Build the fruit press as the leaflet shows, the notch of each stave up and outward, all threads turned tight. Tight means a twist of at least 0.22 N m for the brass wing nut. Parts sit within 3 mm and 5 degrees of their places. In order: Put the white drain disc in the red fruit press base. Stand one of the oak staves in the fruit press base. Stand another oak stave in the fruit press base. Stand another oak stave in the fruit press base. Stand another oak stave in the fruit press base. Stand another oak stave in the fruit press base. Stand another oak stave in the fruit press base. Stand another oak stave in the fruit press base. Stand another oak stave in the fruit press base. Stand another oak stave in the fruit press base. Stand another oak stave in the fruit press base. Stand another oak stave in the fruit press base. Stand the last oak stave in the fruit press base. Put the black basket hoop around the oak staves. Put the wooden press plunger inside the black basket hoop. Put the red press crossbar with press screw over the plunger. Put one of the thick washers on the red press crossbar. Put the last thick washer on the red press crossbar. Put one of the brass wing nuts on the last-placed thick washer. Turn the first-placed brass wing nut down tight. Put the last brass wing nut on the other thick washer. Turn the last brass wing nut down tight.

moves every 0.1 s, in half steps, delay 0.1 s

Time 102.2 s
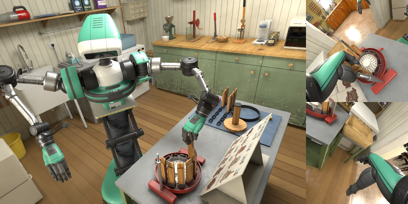C530 R379668401500600500563500422096t515488623i521605625m504606625r488607622l472604602e311570464 L530656420500600500583500556009t515464624i524440625m506440625r490458556l478458551e547598513

L496514508
L498510502
L498510498
L498512498
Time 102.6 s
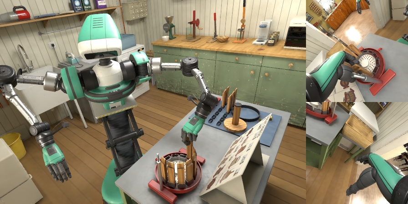C530 R379668401500600500563500422096t515488623i521605625m504606625r488607622l472604602e311570464 L529659421499600501583501556009t515464624i524440625m506440625r490458556l478458551e547599514

L500512500
L500512500
hold
hold
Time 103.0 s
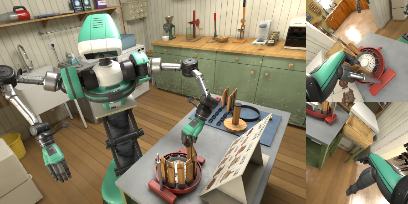C530 R379668401500600500563500422096t515488623i521605625m504606625r488607622l472604602e311570464 L529661421499600501583501556009t515464624i524440625m506440625r490458556l478458551e547600514

hold
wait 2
L500498502
hold
hold
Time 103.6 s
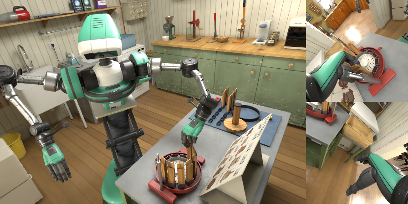C530 R379668401500600500563500422096t515488623i521605625m504606625r488607622l472604602e311570464 L529661421499600500583501556009t515464624i524440625m506440625r490458556l478458551e547600514

hold
L500512502
L500524502
L500524500
L500518500t501491497i499506498m500504499r500499500
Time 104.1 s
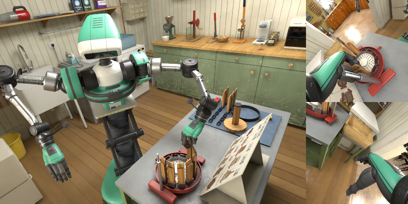C530 R379668401500600500563500422096t515488623i521605625m504606625r488607622l472604602e311570464 L529664421499600500583501556009t515464624i524440625m506440625r490458556l478458551e547601514

Lt500497499i500502499m500501499
Lt500501500i500499500m500499500r500501500
Lt500501500i500498500m500498500r500501500
Lt500501500i500498500m500498500
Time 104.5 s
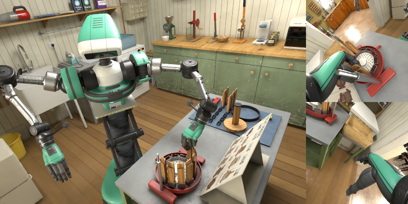C530 R379668401500600500563500422096t515488623i521605625m504606625r488607622l472604602e311570464 L529666421499600500583501556013t515466625i524439625m506439625r490458556l478458551e547602513

Lt500502500i500498500m500498500
Lt500506500i500495500m500495500r500500501l500501501
Lr500502503l501502503
Lm500498501r500501506l501502505
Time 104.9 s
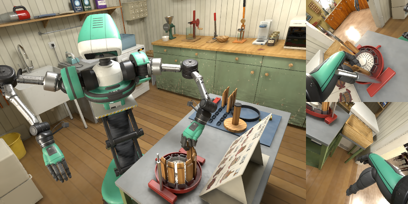C530 R379668401500600500563500422096t515488623i521605625m504606625r488607622l472604602e311570464 L529666421499600501583501556020t514470625i524435625m506435625r490458557l478459552e547602513

Lr500501504
Lr500500503
Lr500500502l500500502
L500494500r500500502
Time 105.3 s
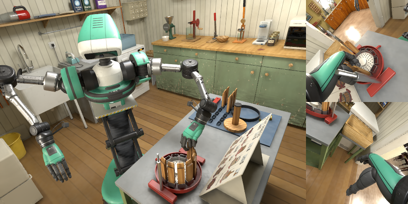C530 R379668401500600500563500422096t515488623i521605625m504606625r488607622l472604602e311570464 L529666421499600501583501556024t514472625i524433625m506434626r490460562l479461557e547602513

L500470500t501500500r500500502l500500502
L502444500r500500502e502476504
L510436502r500500502l501500502
L522444502
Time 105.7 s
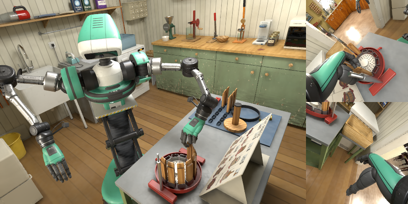C530 R379668401500600500563500422096t515488623i521605625m504606625r488607622l472604602e311570464 L530657421499600500583501556024t515472625i524433625m506434626r490460565l478461559e547598514

L554462503r500500501
L586480507
L598494525500496502500
L597500547500488500500e506496532
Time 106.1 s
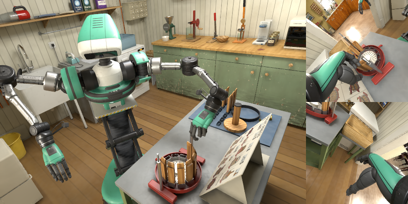C530 R379668401500600500563500422096t515488623i521605625m504606625r488607622l472604602e311570464 L545652423498600500582501557024t515472625i524433625m506434626r490460566l479461560e547598515

L591500575500470500500
L583500595500452500500
L573504611500438500500
L567504615500430500500
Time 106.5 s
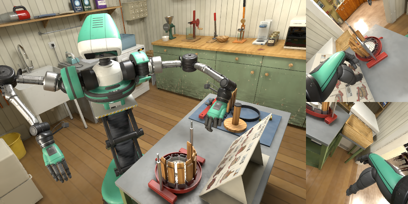C530 R379668401500600500563500422096t515488623i521605625m504606625r488607622l472604602e311570464 L563652442499600500560501580024t515472625i524433625m506434626r490460566l479461560e549598536

L561504617500426500500
L555504619500422500500
L553504619500418500500
L551502621502418500500e443508611
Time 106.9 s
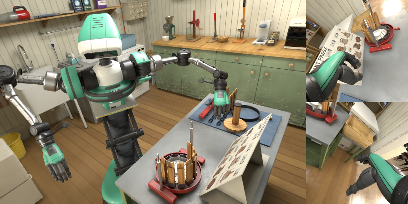C530 R380668401500600500563500422096t515488623i521605625m504606625r488607622l472604602e311570464 L575653464499600499514501599024t515472625i524433625m506434626r490460566l479461560e544598559

L551502621502420502500e439508595
L551502619500422502500e437500583
L553502619502426500500e441492569
L553502619502430500500e447490555
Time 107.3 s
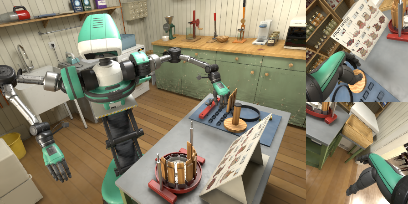C530 R380668401500600500563500422096t515488623i521605625m504606625r488607622l472604602e311570464 L588653493500600499451501587024t515472625i524433625m506434626r490460566l479461560e528599584

L553500619502440500500e453492543
L555500619502452502500e460496532
L557498619502472502500e468502524
L557494617e478506516
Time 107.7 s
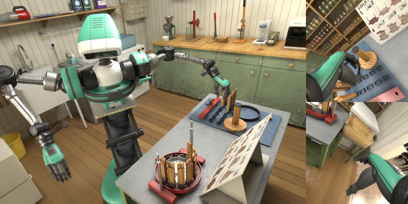C530 R379668401500600500563500422096t515488623i521605625m504606625r488607622l472604602e311570464 L600653518500600499424500565024t515472625i524433625m506434626r490460566l479461560e519598591

L559494617e488512508
L559492611e500516500
L551498597
L541504578
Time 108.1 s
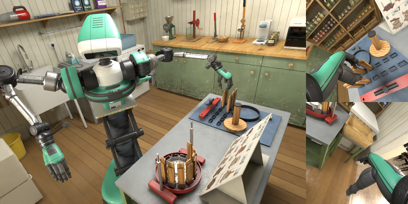C530 R379668401500600500563500422096t515488623i521605625m504606625r488607622l472604602e311570464 L612652542499600500424500565024t515472625i524433625m506434626r490460566l479461560e518601592

L523514546
L508520516
L500514500
hold
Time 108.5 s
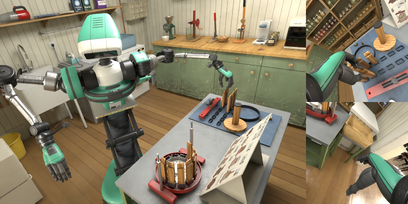C530 R379668401500600500563500422096t515488623i521605625m504606625r488607622l472604602e311570464 L615655548499600500424500565024t515472625i524433625m506434626r490460566l479461560e519602591

hold
hold
hold
L502528498
L502554498t500497500i500503500m501503500
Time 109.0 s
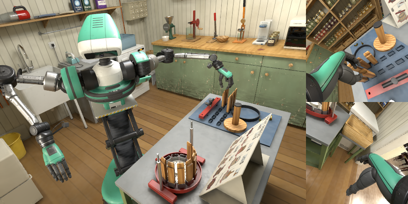C530 R379668401500600500563500422096t515488623i521605625m504606625r488607622l472604602e311570464 L615657548500600500424500565024t515472625i524433625m506434626r490460566l479461560e519603591

L502562498t500495500i500505500m501506500
L500554500t500495500i500505500
L500532500t500495500i500506500m500506500
Lt500495500i500506500m500506500
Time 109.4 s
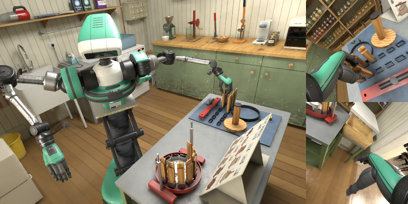C530 R380668401500600500563500422096t515488623i521605625m504606625r488607622l472604602e311570464 L616668547500600500424500565013t515467625i524439626m507440626r490460566l479461560e520605590

Lt499500500i500506500m500501500
Lt500496499i499502500m499502499
Lt501490497i499502499m499504498r500500499l500500499
L500496502t502485495i499504498m499507497r500500497l500500497
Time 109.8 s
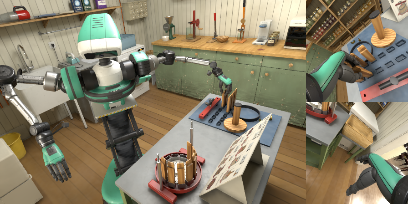C530 R379668401500600500563500422096t515488623i521605625m504606625r488607622l472604602e311570464 L616668547500600500424500565011t515468625i524442626m506441626r490460566l479461560e520605590

L500474502t501485495i499506497
L498452498i499507497m500508496r500500497l501500497
L488454484r500500497l501499497
L474470466
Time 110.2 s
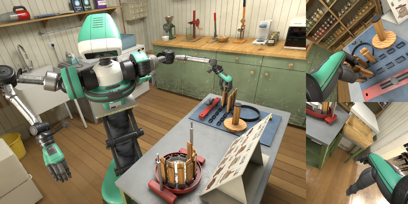C530 R379668401500600500563500422096t515488623i521605625m504606625r488607622l472604602e311570464 L615661546500600500424500565009t515466624i524442625m507442626r490460562l479461556e519603591

L453484441502502500500r500500497l500500498e480486514
L435490417502502502500l500500498e484482512
L423492401504500504500r500499497l500500498e492478506
L419492395504500506500
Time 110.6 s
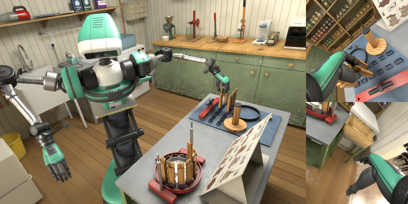C530 R380668401500600500563500422096t515488623i521605625m504606625r488607622l472604602e311570464 L604659533499600501424498565009t515466624i524442625m507442626r490460559l479460553e516600593

L419494395504500508500l500499498
L419494395504500508500r500499499e522486484
L415494395506500508500e530494478
L413494397506498508500e536498474
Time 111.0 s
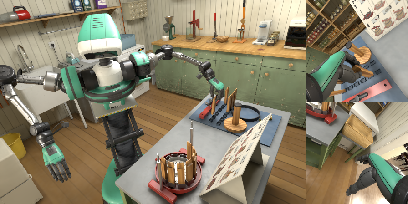C530 R379668401500600500563500422096t515488623i521605625m504606625r488607622l472604602e311570464 L586658511495600505425492565009t515466624i524442625m507442626r490459557l478459551e519595592

L411492401504490508500r499499499l500499500e544498463
L411492403504480506500e551500453
L407492405504474506500e557504445
L405490407502470504500e563508427
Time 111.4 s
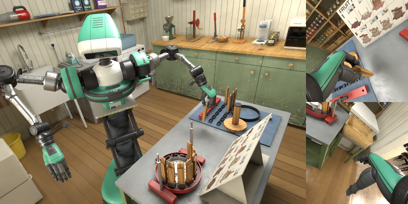C530 R379668401500600500563500422096t515488623i521605625m504606625r488607622l472604602e311570464 L566656490490599508419487557009t515466624i524442625m507442626r490458556l478458551e528595584

L403488409500468502500e565510413
L401490409500466500500e567512393
L403492407500466498500
L405492405498466496500
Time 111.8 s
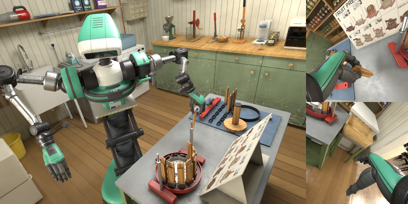C530 R379668401500600500563500422096t515488623i521605625m504606625r488607622l472604602e311570464 L542654468488599505407487534009t515466624i524442625m507442626r490458556l478458551e545598558

L409492401498466494500
L411492399498466494500
L411494397500468492500e492508316
L411496397500470492500e470486322
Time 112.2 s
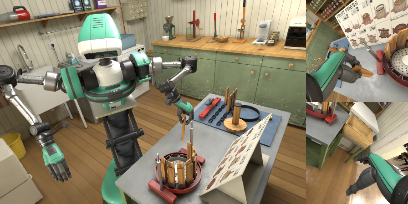C530 R380668401500600500563500422096t515488623i521605625m504606625r488607622l472604602e311570464 L526653450491600501401491513009t515466624i524442625m507442626r490458556l478458551e549601531

L411496395500474492500e448460333
L413494393498480492500e428442347
L415492393498488492500e412432365
L417494395500496494500e401432385
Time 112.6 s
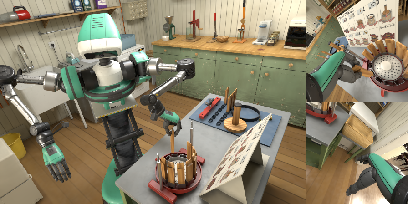C530 R379668401500600500563500422096t515488623i521605625m504606625r488607622l472604602e311570464 L505652425498600501400498494009t515466624i524442625m507442626r490458556l478458551e534590488

L425494403498500496500e397444405
L435496417e411470431
L459510450
L486524482
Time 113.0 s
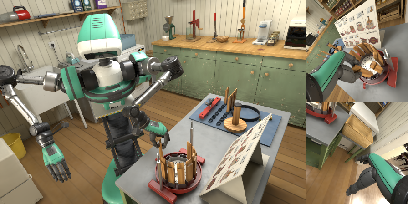C530 R379668401500600500563500422096t515488623i521605625m504606625r488607622l472604602e311570464 L492652408500600500400500494009t515466624i524442625m507442626r490458556l478458551e516583472

L500526500
L502514502
hold
hold
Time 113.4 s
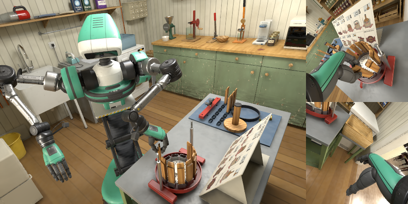C530 R380668401500600500563500422096t515488623i521605625m504606625r488607622l472604602e311570464 L492656408500600500400500494009t515466624i524442625m507442626r490458556l478458551e516585472

hold
L502506500500504500500
L504512498500506500500
L504514498
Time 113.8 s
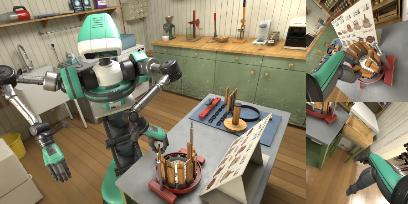C530 R379668401500600500563500422096t515488623i521605625m504606625r488607622l472604602e311570464 L492657407500600500400500497009t515466624i524442625m507442626r490458556l478458551e516586472

L502510500
L502510502
L502512502
L502512500
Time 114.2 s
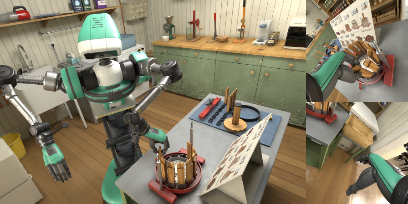C530 R379668401500600500563500422096t515488623i521605625m504606625r488607622l472604602e311570464 L493660407500600500400500497009t515466624i524442625m507442626r490458556l478458551e516587472

L500512500
hold
hold
hold
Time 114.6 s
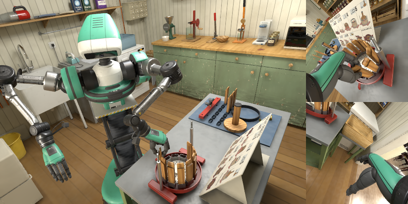C530 R379668401500600500563500422096t515488623i521605625m504606625r488607622l472604602e311570464 L493662407500600500400500497009t515466624i524442625m507442626r490458556l478458551e516588472

L500512500
L500524500
L500524500
L500516500t501489497i499505499m499506498
